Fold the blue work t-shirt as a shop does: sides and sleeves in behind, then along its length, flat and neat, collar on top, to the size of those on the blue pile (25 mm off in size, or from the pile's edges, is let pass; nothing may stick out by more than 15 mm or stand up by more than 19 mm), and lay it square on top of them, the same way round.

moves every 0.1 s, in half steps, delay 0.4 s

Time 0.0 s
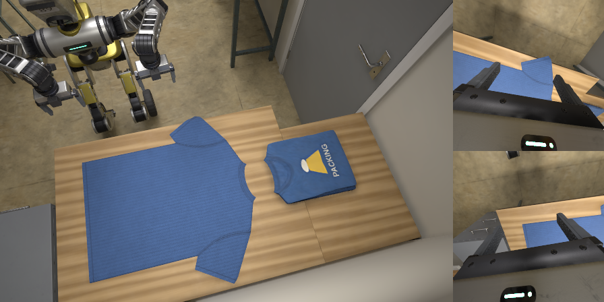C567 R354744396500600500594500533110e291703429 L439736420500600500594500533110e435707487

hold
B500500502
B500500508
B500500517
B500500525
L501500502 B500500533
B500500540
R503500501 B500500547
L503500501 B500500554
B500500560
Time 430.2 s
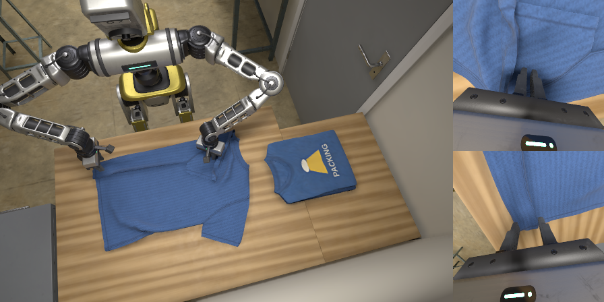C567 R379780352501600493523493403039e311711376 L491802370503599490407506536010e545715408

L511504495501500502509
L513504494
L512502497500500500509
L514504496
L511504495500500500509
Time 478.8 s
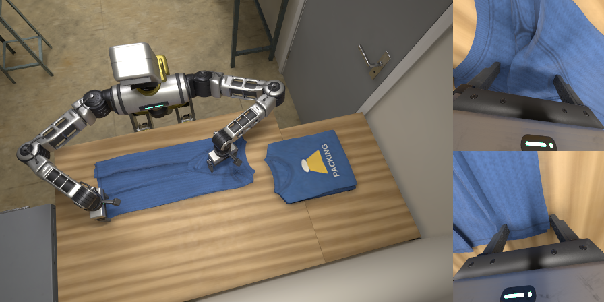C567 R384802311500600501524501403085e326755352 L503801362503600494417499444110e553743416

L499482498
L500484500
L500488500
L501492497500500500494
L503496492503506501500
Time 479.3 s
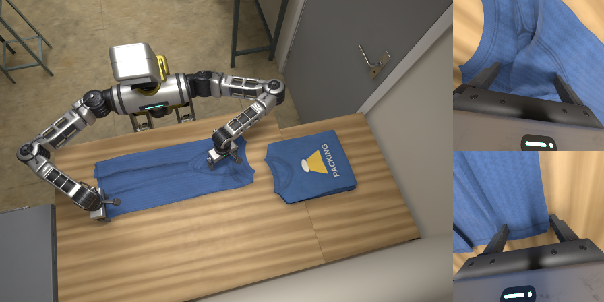C567 R384802311500600500524501403085e326755352 L503795362504600494417500444110e552741416

L508500483504514500484
L514502472506524499500
L517502464506530499485
L518504462507532501500
L517504464507532501495
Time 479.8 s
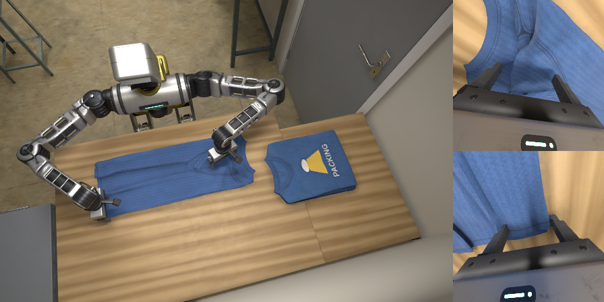C567 R384802311500600500524500403085e326755352 L503793362504600495416500446104e552740416

L512504473504524500500
L508506483502514499500
L503510492
L501514497
L500516500
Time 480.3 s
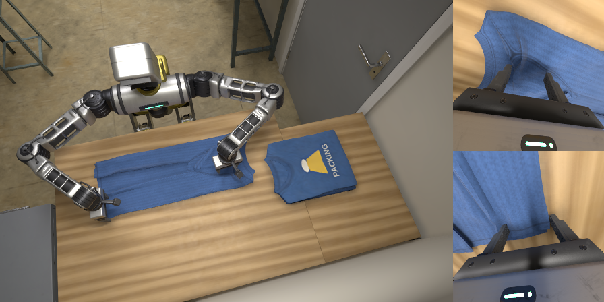C567 R384802311500600500524500403085e326755352 L508794352502600501404502472068e550741409

L500518500500500500500
L500518500
L500520500e500500500
L500518500
L499514498
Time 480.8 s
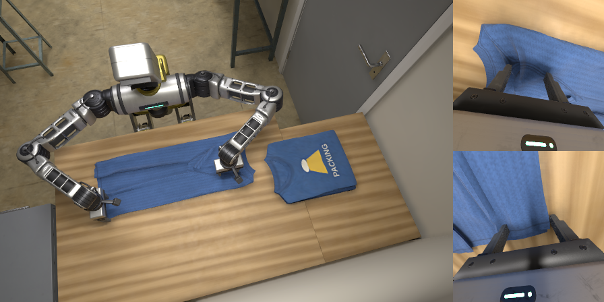C567 R384802311500600500524500403085e326755352 L509797351503600501403503476068e550742408

L500510500
hold
hold
hold
hold
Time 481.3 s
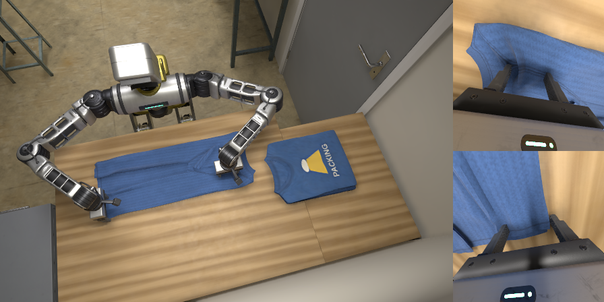C567 R384802311500600500524500403085e326755352 L509801351503600501403503476068e550743408

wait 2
L503506501500500500506
hold
L505504502502500499511
L505504502
L507504501502500499505
L507506501
L507506501500500500505
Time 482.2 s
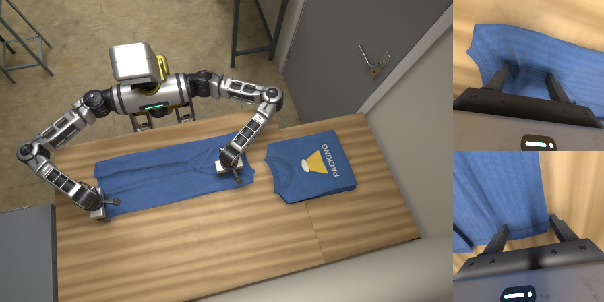C567 R384802311500600500524500403085e326755352 L509801351502600501403502476079e550743409

L510504502
L508506503501500497505
L507504501
L507504501502500499506
L510506502
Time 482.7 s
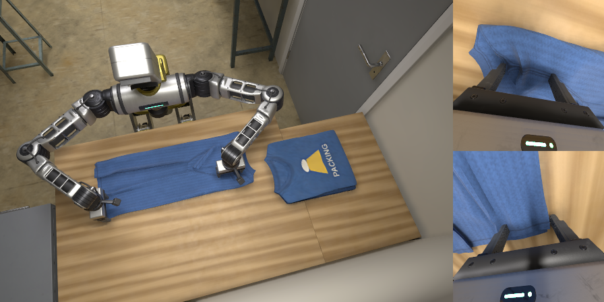C567 R384802311500600500524500403085e326755352 L511801351501600500403501477089e551743410

L508506503501500497505
L508506503
L507506501501500497505
L508506503
L505506502
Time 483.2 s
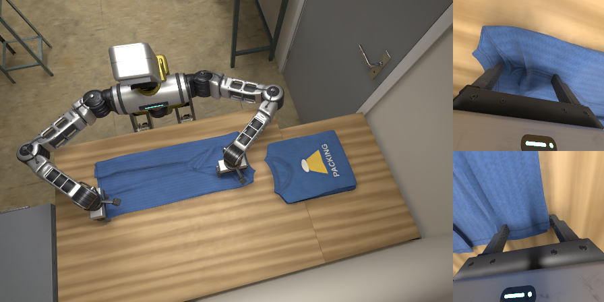C567 R384802311500600500524500403085e326755352 L513801352501600500403501477105e552744412

L505504502
hold
hold
hold
L502494499502500499500
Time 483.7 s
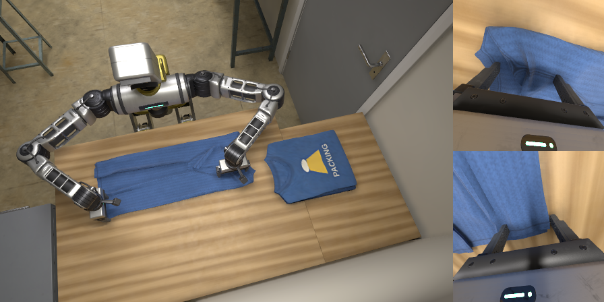C567 R384802311500600500524500403085e326755352 L513801352501600500403501477110e552744413

L503486501
L503480501501500497500
L500478500
L499480498
L504486498500498500465
L510490498
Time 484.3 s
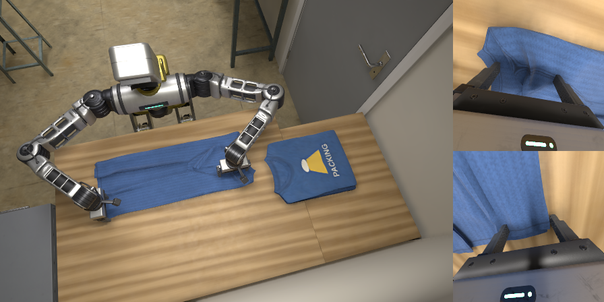C567 R384802311500600501524501403085e326755352 L514799352501600501403501477110e552743413

L518494496500500500460
L528496494500500500460
L533498495501500502460
L532502493501500502475
L528508494500500500488
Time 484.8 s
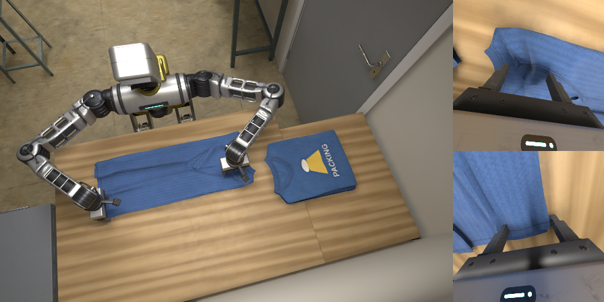C567 R384802311500600500524500403085e326755352 L515795352502600501403502476061e552742413

L524514496
L521520498
L512520497
L504516498
L500514500
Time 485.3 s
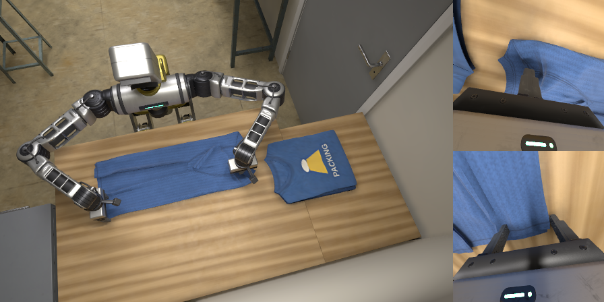C567 R384802311500600500524500403085e326755352 L523796351501600501403501476000e553744416

L500514500
L500512500
L500508500
L500506500
hold
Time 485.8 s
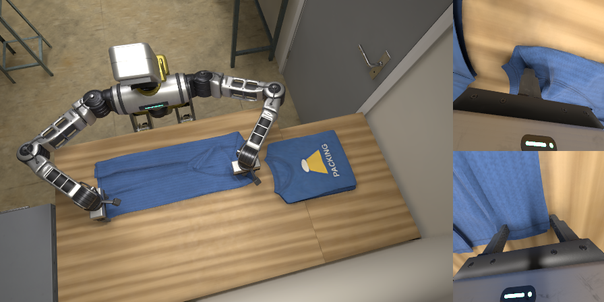C567 R384802311500600500524500403085e326755352 L526800350501600501403501476000e553746416

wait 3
L500506500
hold
L500508500
hold
L500508500
hold
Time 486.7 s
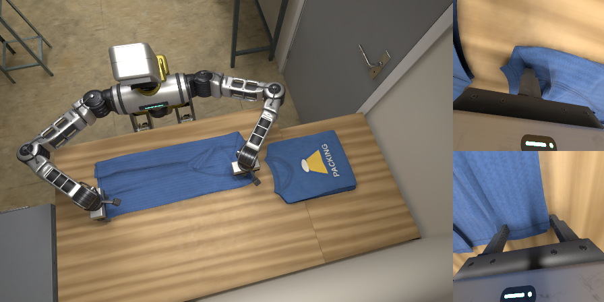C567 R384802311500600500524500403085e326755352 L526802350501600500403501476000e553746416

L500510500
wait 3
R500506496
R498506496
R496506495
R491506495
R489506494
R489506494
R489506494
R489506494
R489506496
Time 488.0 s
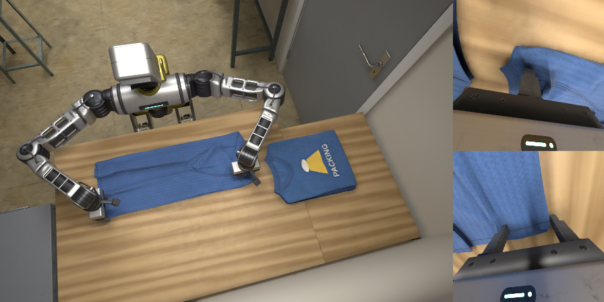C567 R383802311500600500523500403085e325755353 L526802350501600500403501476000e553746416

R489508496
R489506494
R489506494
R489508494
R489506494
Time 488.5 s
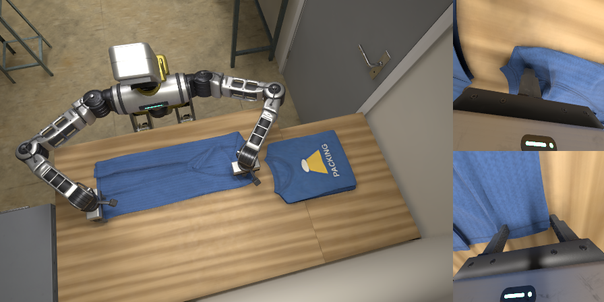C567 R381802310501600500523500403085e324755354 L526802350501600500403501476000e553746416

R487506495
R489508496498498501500
R494506496
hold
hold
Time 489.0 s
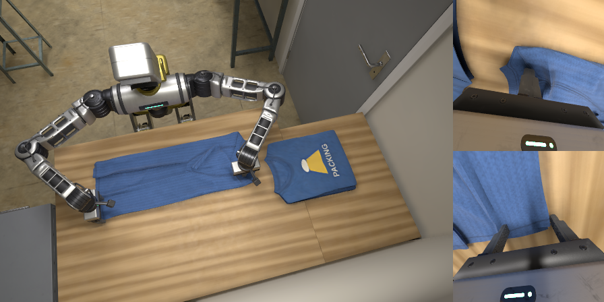C567 R379802310501600500523500403085e323755354 L526802350501600500403501476000e553746416

R497506497
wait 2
L500498500
L500496500
L499492498
L499484498
L500480500
L500482500
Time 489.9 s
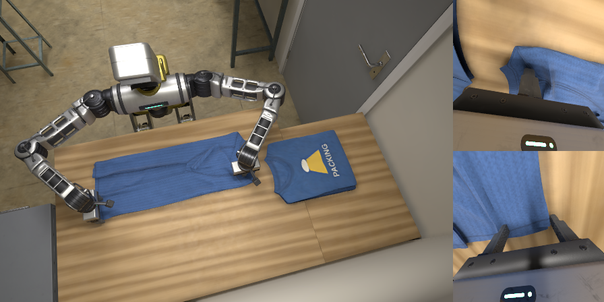C567 R378802309501600500524500403085e323755355 L526802350501600501403501476000e553746416

L499484498
L497486499
L496490500500498500500
L493494503500496500510
L485496506500490500509
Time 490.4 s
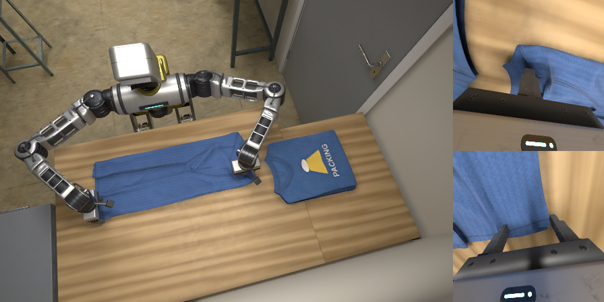C567 R378802309501600501524500403085e323755355 L526798350501600501403501476000e553745416

L478496510500484500507
L466496513500478500500
L457496517500474500521
L450498520500470500500
L447498523500466500512
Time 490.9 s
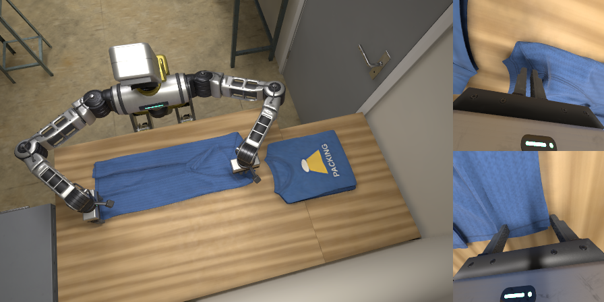C567 R378802309501600501524500403085e323755355 L523795351501600501405501470008e553744416

L445498524500464500500
L445498524500466500511
L447500523501468502500e493484488
L451500522501470502506
L458498518500476500500
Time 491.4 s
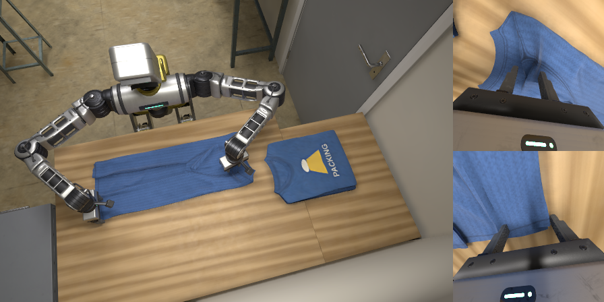C567 R378802309501600501524500403085e323755355 L512794356501600501414501448043e552743415

L465498515500482500500
L477500512500490500500
L484502509500496500500
L490506507
L492508506
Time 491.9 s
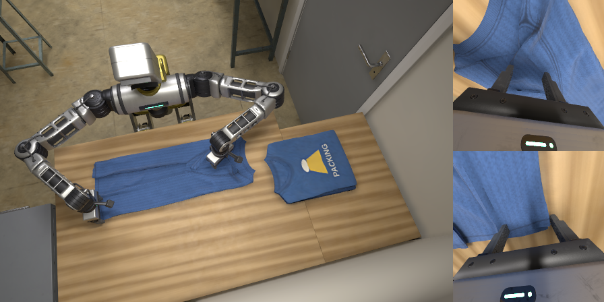C567 R378802309501600501524500403085e323755355 L499794362501600500433501426060e551740412

L495512504
L495512502
L495514502
L496514502
L498514501
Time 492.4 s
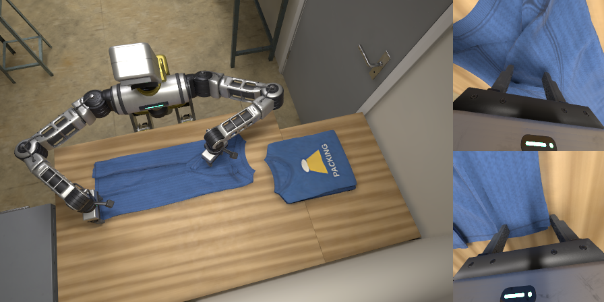C567 R378802309501600501524500403085e323755355 L494795365501600500436501423060e550740410

L498512501
L498512501
L498510501
L500506500
hold
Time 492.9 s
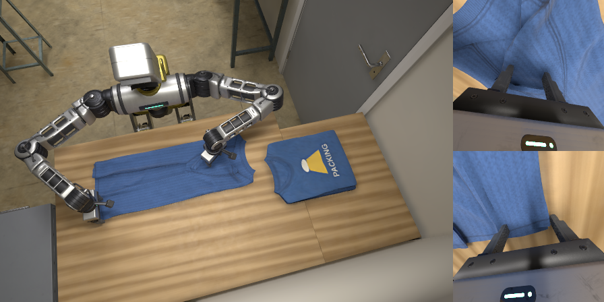C567 R378802309501600501524500403085e323755355 L493799366501600500436501423060e550741409

hold
L496500502
L492500506
L490500507
L490500507
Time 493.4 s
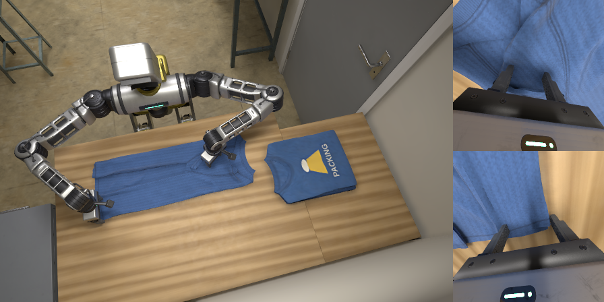C567 R378802309501600501524500403085e323755355 L493801366501600500436501423060e550741409

L489500509501500502500
L487500510
L485500511
L485500511
L483500512
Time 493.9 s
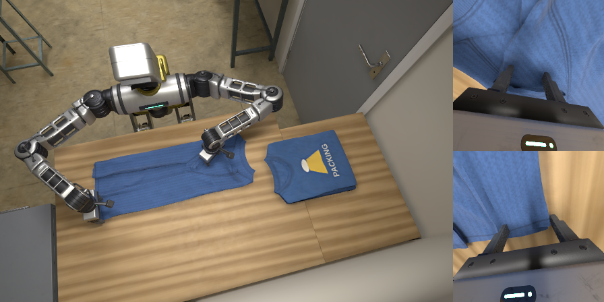C567 R378802309501600501524500403085e323755355 L491800368500600500436500423060e550741409

L483500512
L481500512
L482502514
L480502515
L480500515
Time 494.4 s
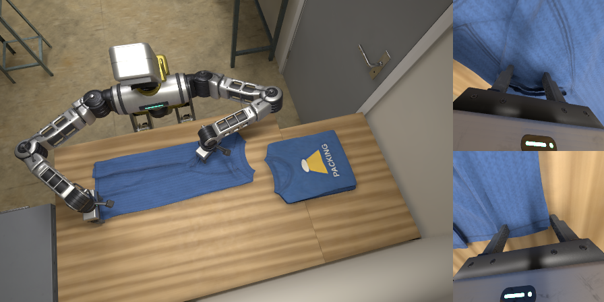C567 R378802309501600501524500403085e323755355 L487800371500600500437500423060e549741408

L479500516
L478500519
L477500517
L479502516e490486487
L479502516
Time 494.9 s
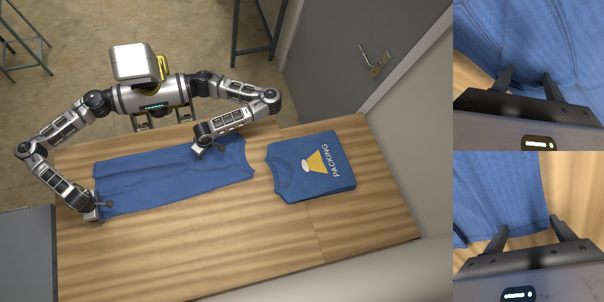C567 R378802309500600501524500403085e323755355 L482800375500600500437500423060e547739404

L481502517
L482502514
L485500511
L489496509
L490494507
